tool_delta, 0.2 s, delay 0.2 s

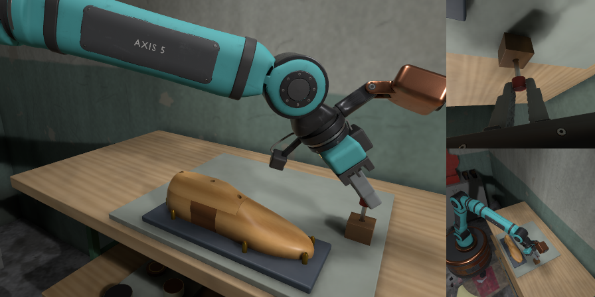R 239 228 438, 63 77 0, -1 0 100, 16. Base. Camera 1156, 1 33 94, 100 -3 0

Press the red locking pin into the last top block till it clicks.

R467501428500500500484 B500500500
